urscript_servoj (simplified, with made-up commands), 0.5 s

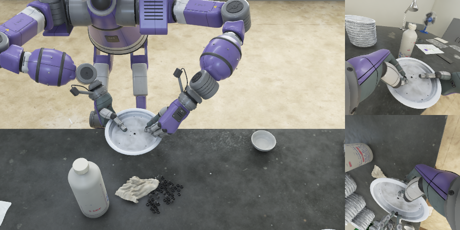R joints 138 26 -111 122 -139 48 64, 535 93 100, 62 78 -10, 6 -18 -98, 0, tips 16 41 122, 21 55 125, 3 53 123, -12 51 121. L joints -21 114 48 102 146 -32 1, 550 178 136, -18 -68 -71, -97 26 0, 1, tips 15 -35 124, 16 -58 126, 6 -44 72, -10 -40 65. Torso joints 259. Camera 1236 244 1003, -65 1 -76, 0 100 1
right: servoj([2.4062, 0.4528, -1.9377, 2.1214, -2.4275, 0.8378, 1.1178])
right: rq_move(255)
right: set_thumb([0.016, 0.041, 0.122])
right: set_index([0.021, 0.055, 0.125])
right: set_middle([0.003, 0.053, 0.123])
right: set_ring([-0.012, 0.051, 0.121])
left: servoj([-0.3741, 1.9970, 0.8417, 1.7882, 2.5533, -0.5523, 0.0212])
left: rq_move(252)
left: set_thumb([0.015, -0.035, 0.124])
left: set_index([0.016, -0.058, 0.126])
left: set_middle([0.006, -0.044, 0.072])
left: set_ring([-0.010, -0.040, 0.065])
set_torso([0.259])

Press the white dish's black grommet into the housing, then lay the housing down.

right: servoj([2.4053, 0.4543, -1.9368, 2.1224, -2.4299, 0.8371, 1.1187])
right: set_thumb([0.017, 0.082, 0.095])
right: set_index([0.018, 0.021, 0.102])
right: set_middle([0.005, 0.045, 0.119])
right: set_ring([-0.011, 0.044, 0.118])
left: servoj([-0.3820, 2.0063, 0.8391, 1.7993, 2.5499, -0.5282, 0.0268])
left: rq_move(255)
left: set_thumb([0.015, -0.036, 0.125])
left: set_index([0.016, -0.057, 0.125])
